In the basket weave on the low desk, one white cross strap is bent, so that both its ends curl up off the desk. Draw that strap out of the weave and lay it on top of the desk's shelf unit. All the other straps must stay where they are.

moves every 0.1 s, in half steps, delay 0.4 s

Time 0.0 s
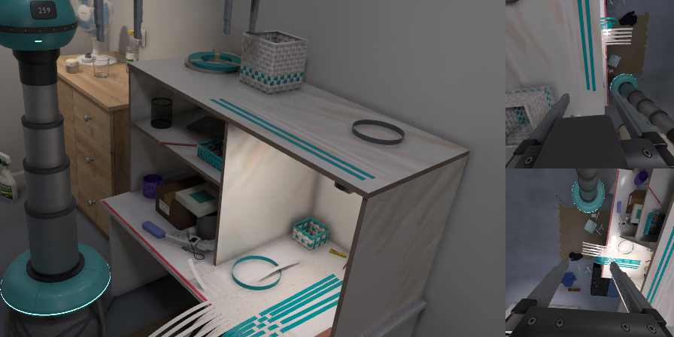C527 R432573543500600499575501566080e369524522 L500577612500600500424500435080e455521663

hold
R502506504501502498500 L498506499497496501500
R507516507505506496496 L493514496491492499492
R511530512510512492500 L491524492484484499500
R516542518515518488497 L488534489478478500495
R518548520516520487500 L485540487474476502500
R520550521516520487497 L484540484473474501495
R520550521517520485500 L486540485473474501500
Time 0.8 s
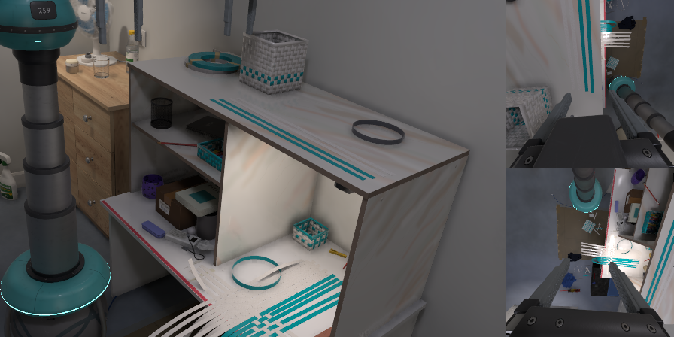C527 R433576544502600501577497563076e369525522 L499579611501600495427497432072e455523665

R520548521517520485497 L486540485474474499495
R520548521518520488500 L485540483474474499500
R521548519516520487497 L486540481474474499495
R519550518516520487500 L488542482474474502500
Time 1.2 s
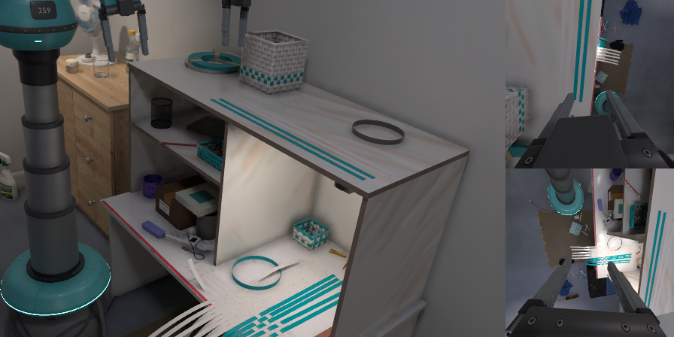C527 R436585547511599511584485552070e367532518 L496586609502598479439485422062e454536674

R519548518517520485500 L488544482476472503494
R521548519517520485500 L490544476479470503500
R521548519516520487495 L493546471482470502493
R519548518516520487500 L498550464483468503500
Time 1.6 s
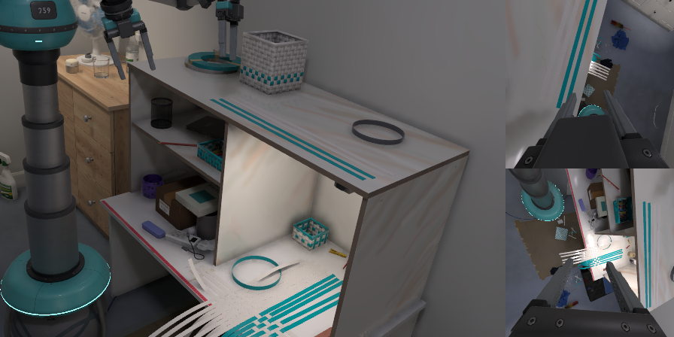C527 R442597552525594521588469535064e364541514 L493595605509591459457467416052e451566678

R520546516516520487497 L499552458487466505494
R520546516517518485500e488540497 L501554452490466508500
R520548516517520485497e493538500 L505554446492466509493
R520548516516520487500e492542502 L510554439496466509500
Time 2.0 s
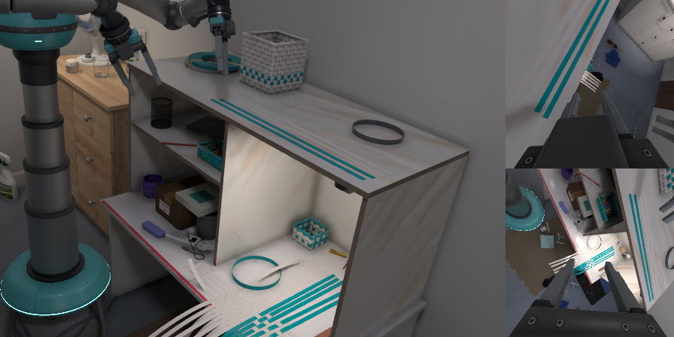C527 R446607556538588528588456517059e362550512 L491605599518584449477453415039e444583678

R519548518516520487497 L512556436499466512494
R519546518516520487500 L516558431503466514500
R519546518516520487497 L515558428506466516495
R520546516516520487500 L516554426509468516500
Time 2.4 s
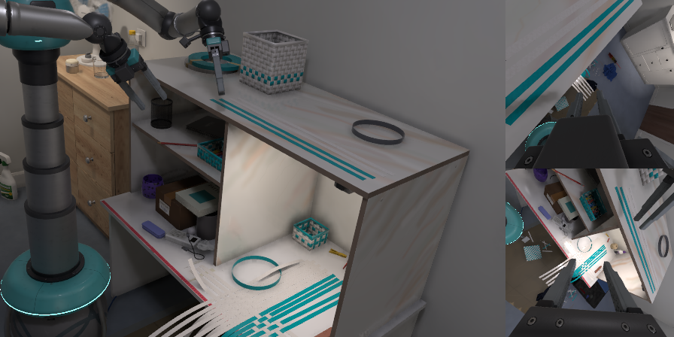C527 R450617560551580532584447498053e359559512 L492617589526582448502446416026e442591674

R520546516517520485497 L516552426510470517494
R520546516517520485500 L517552425510470517500
R520546513516520487500 L518554423510470517500
R520546513516520487500 L518552423509470518500
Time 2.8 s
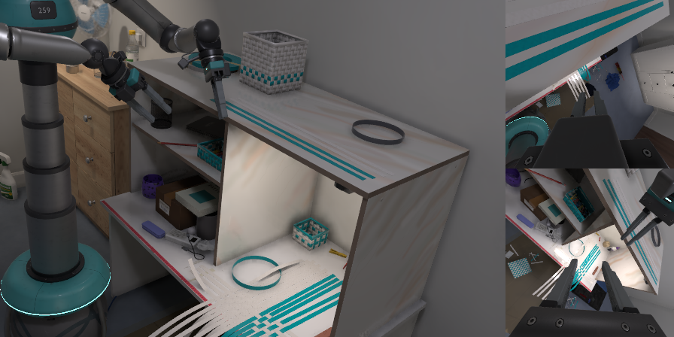C527 R455627563563570532577440479047e358570513 L495629573529586458529451418015e446597658

R520546513515520486496 L517552425509470518492
R515540513513518487500 L515544435510474514500
R512530508511514491500 L512534450508480510500
R507518504506508495500 L507522471504488508500
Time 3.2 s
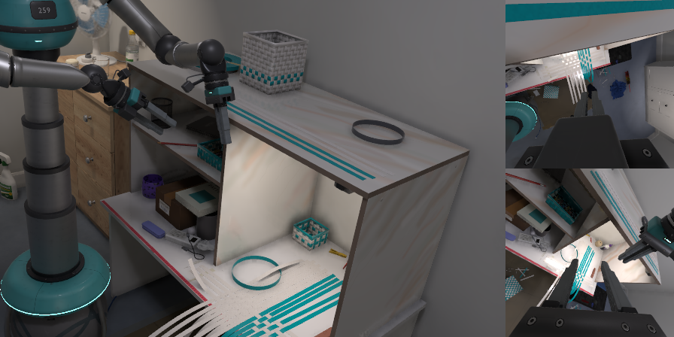C527 R459637567575559531566436460044e355586519 L499641557525593472552462424008e448600633

R503508502 L502510489
L501502498500498500500
hold
hold
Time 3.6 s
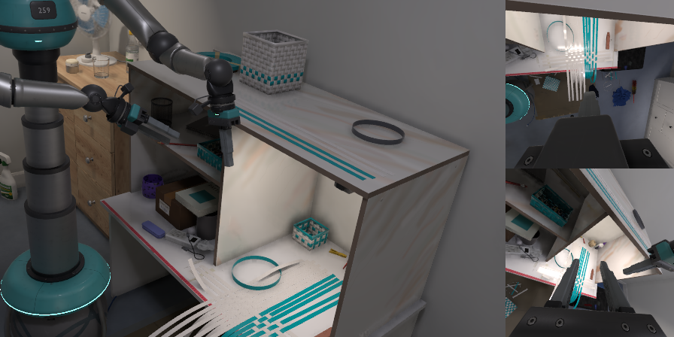C527 R462645569582550527556436447040e351601529 L502649544519596482568474432000e448593609

R500502500 L499504502
R500506500e499506497 L499508502e501510503
R500514500e499514497 L500514500e501516503
R500520500e498520499 L500520500e502520501
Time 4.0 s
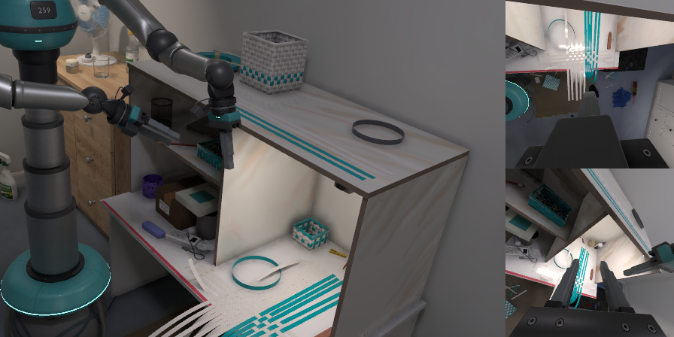C527 R462646569583549526555436447040e351602531 L502650543519597482570474433000e447591606

R500526500e498526499 L502524501e502526501
R500532500e500532500 L502532501e500534500
R500538500e498538499 L500538500e500540500
R501542498e500542500 L498544499e500542500
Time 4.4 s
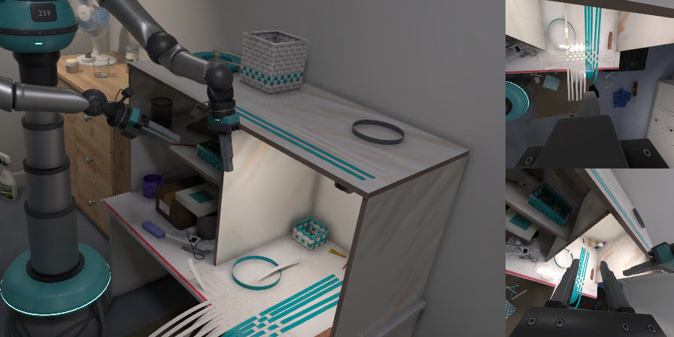C527 R462648569583550526555436447040e351604531 L502652543519597482569474433000e447593606

R500550500e499544502 L500550500e500544500
R500554500e499546504 L500554500e498544499
R500550500e499546502 L500550500e498544499
R500542500e500542500 L500544500e500544500
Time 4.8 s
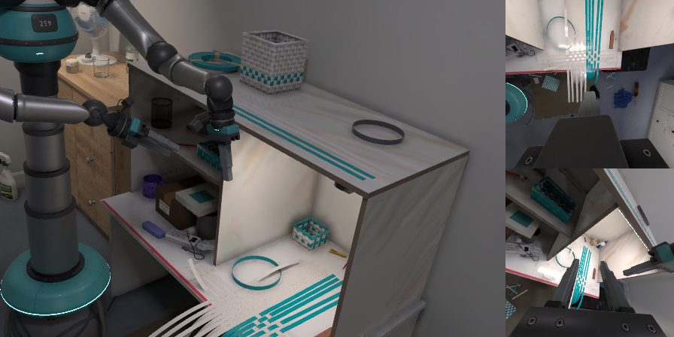C527 R462654569583550526555436447040e351610531 L502658544519597482569474433000e448600606

R500540500e500542500 L500540500e500544500
R500542500e500542500 L500540500e500544500
R500542500e500542500 L500542500e500542500
R500542500e500542500 L500542500e500542500
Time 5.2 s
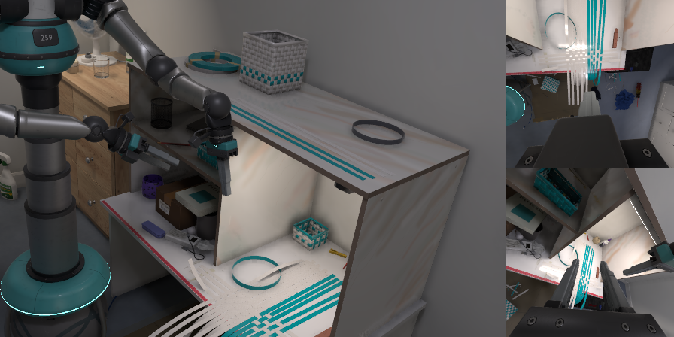C527 R463666569583549526555436447040e351620531 L502670544519597482570474433000e447609606

R500544500e499544502 L500544500e500544500
R499542502e500542500 L500542500e500542500
R500540500e500540500 L500540500e500542500
R500542500e500542500 L500542500e500542500
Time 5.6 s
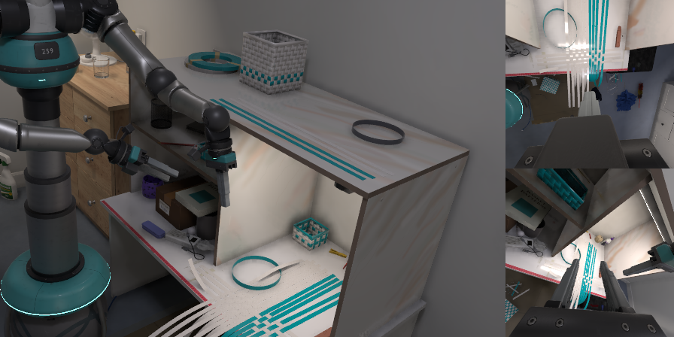C527 R462675569583550526555436447040e351629531 L502679544519597482569474433000e447618606

R500542500e500542500 L500542500e500542500
R500540500e500542500 L500540500e500542500
R500542500e500542500 L501542498e500542500
R500542500e500542500 L501542498e500542500
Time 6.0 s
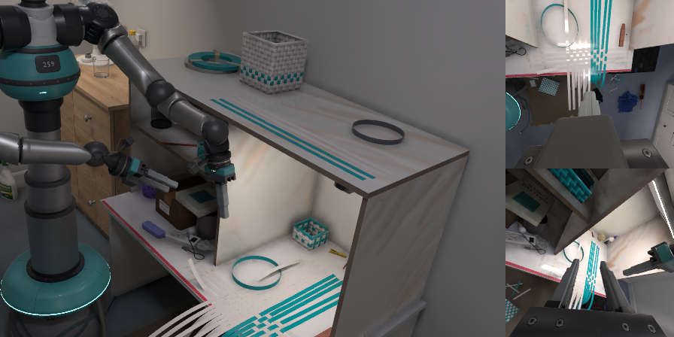C527 R462684569583550526555436447040e351639531 L502688544519597482569474433000e447628606

R500544500e500542500 L500544500e500544500
R500544500e500542500 L500542500e499544502
R500542500e500542500 L498542499e501544503
R500542500e500544500 L500544500e500544500
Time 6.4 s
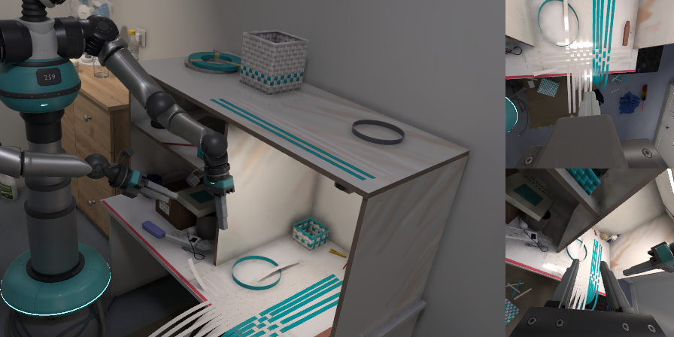C527 R462692569583550526555436447040e351648531 L502697544519597482569474433000e447637606

R500542500e500544500 L500542500e500544500
R500544500e500544500 L500544500e499544502
R500546500e500544500 L500544500e499544502
R500546500e499544502 L500546500e499544502
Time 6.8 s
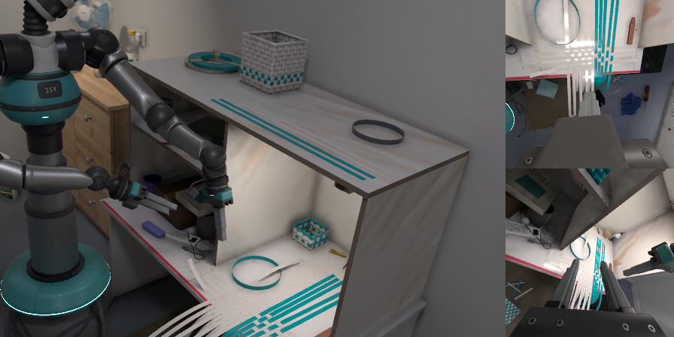C527 R462703569583549526555436447040e351657531 L502707543519597482569474433000e447646606

R500544500e499544502 L500546500e500544500
R500540500e498542499 L500542500e500544500
R500542500e500542500 L500542500e500544500
R500544500e500542500 L500542500e500544500
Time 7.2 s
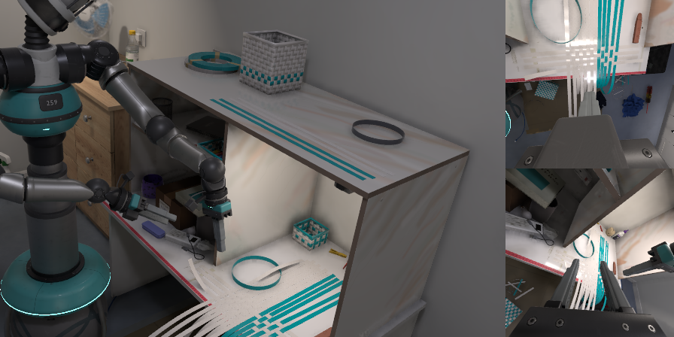C527 R462712569583550526555436447040e351666531 L502716543519597482569474433000e447655606

R500546500e500544500 L500544500e500544500
R500544500e500544500 L500544500e500544500
R500542500e500542500 L500542500e499542502
R500540500e498540499 L500540500e501542503
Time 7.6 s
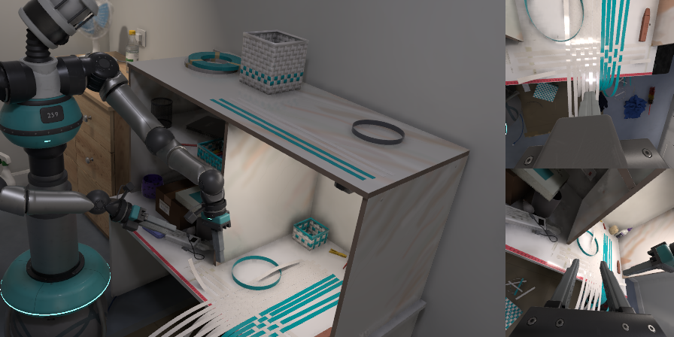C527 R462722569583550526555436447040e351676531 L502726543519597482569474433000e447665606

R500542500e500544500 L500542500e500544500
R500544500e498544499 L500544500e500544500
R500542500e498542499 L500542500e500542500
R500538500e498542499 L502538501e501542503
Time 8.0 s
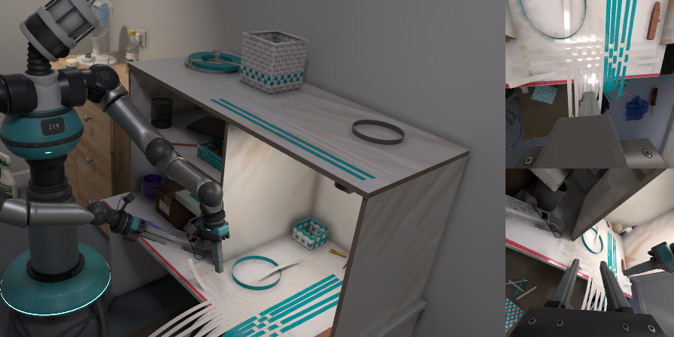C527 R462731569583550526555436447040e351685531 L502735543519597482569474433000e447674606

R500532500e498540496 L500532500e502542504
R500526500e498532496 L500526500e501536503
R501520498e499522497 L500520500e500524500
R500512500e500512500 L500514500e500512500
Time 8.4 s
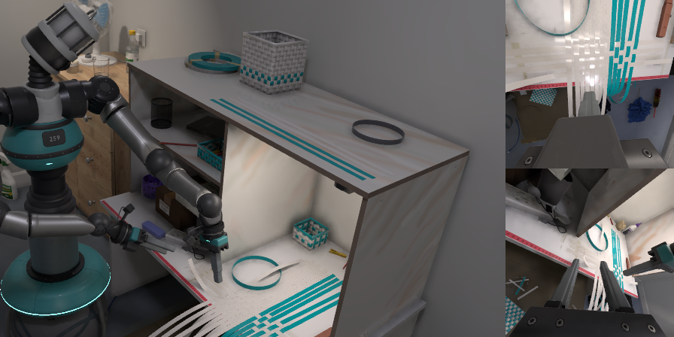C527 R462740569583550526555436447040e351694531 L502744543519597482569474433000e447683606

Re500506500
R500504500
hold
hold
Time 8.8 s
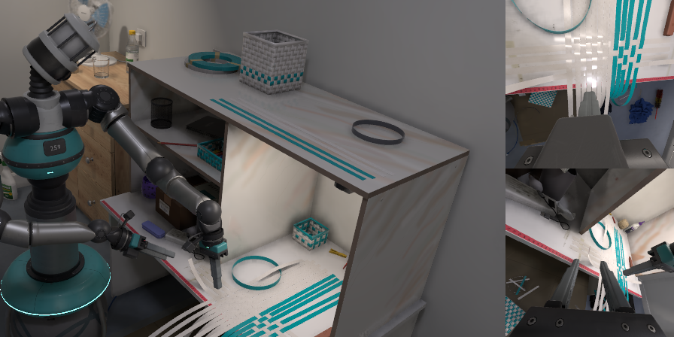C527 R463745569583550526555436447040e351701530 L502749543519597482569474433000e448691606

hold
R513508506 L507510512
R530516513 L515518527498500499500
R550524522501500498500 L523530545
R562530525 L529536553
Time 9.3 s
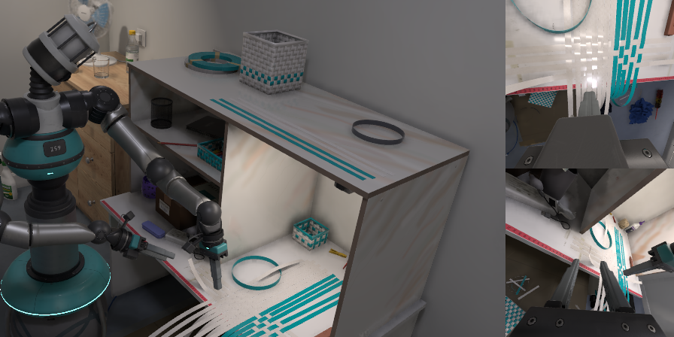C527 R462746569583550526555436447040e351702530 L502750543519597482569474433000e448691606

R559532523 L531548555498500499500
R549528516 L526552547
R535522512 L514550529
R526514508500500500460 L505542511
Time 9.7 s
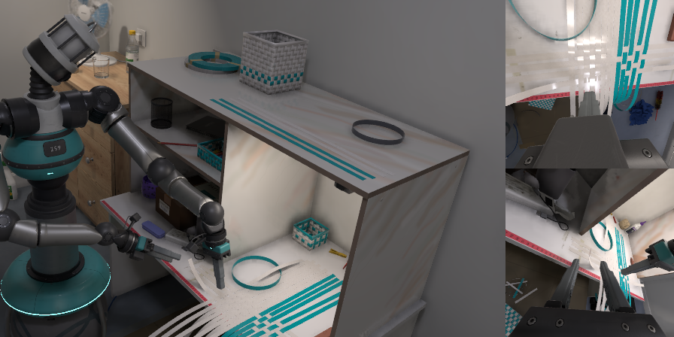C527 R469749572583549527555436447040e357702534 L505753549519596481569473433000e448693610

R514508505 L498530499
L499522497
L501516498
L500514500
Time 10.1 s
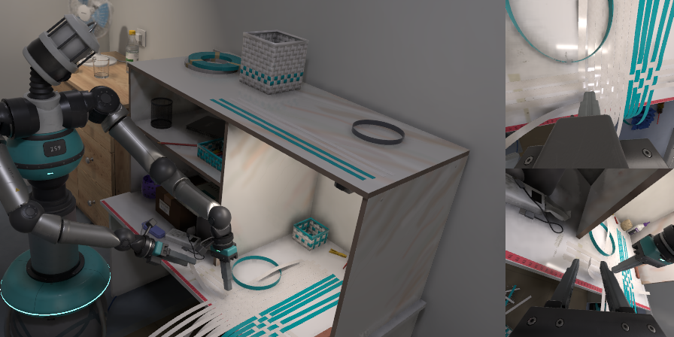C527 R479754576583549527555436447040e369700543 L510763558520596481569473433000e449695614

L499514502
L498518503
hold
L495518504
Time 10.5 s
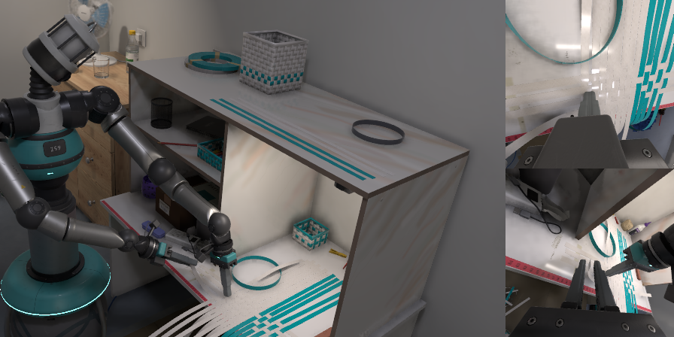C527 R481755576583549527555436447015e372699544 L510768558520596481569472433000e448694612

hold
hold
hold
hold
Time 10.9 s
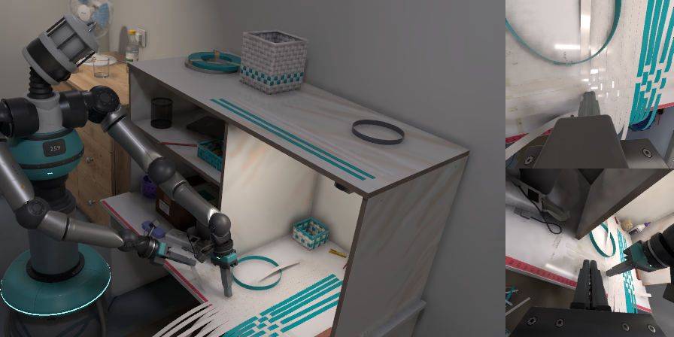C527 R481755576583549527555436447002e372699544 L511768558520596480569472433000e448694611

R503504499
hold
hold
hold
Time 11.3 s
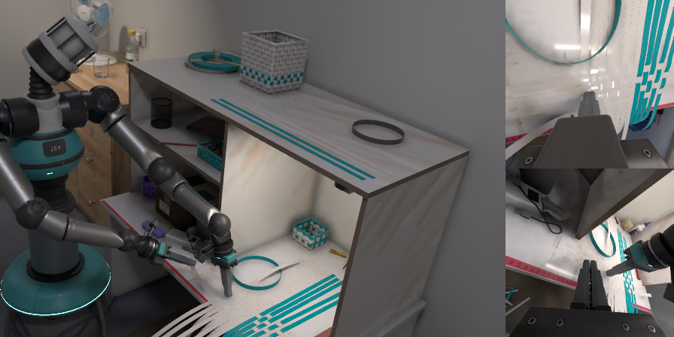C527 R481755576583549527555436447002e372699544 L511768558520596480569472433000e448694611

hold
hold
R494502508
R484504516498500499500 L495516504
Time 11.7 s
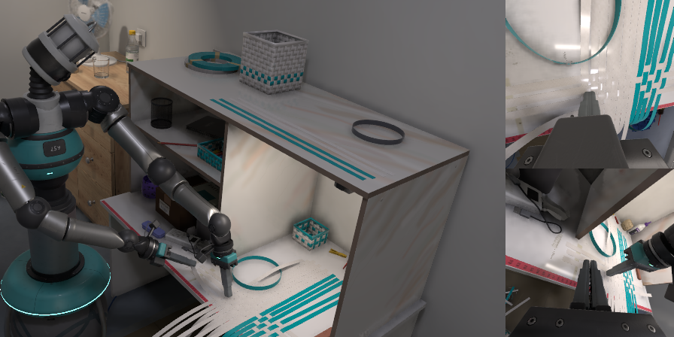C527 R481756576583549527555436447002e372699545 L511768558520596480569472433000e448694611

R475506522497500498500
R470508530495500497500
R460508541496502495500e439560543
R454510546496502495500e430564557
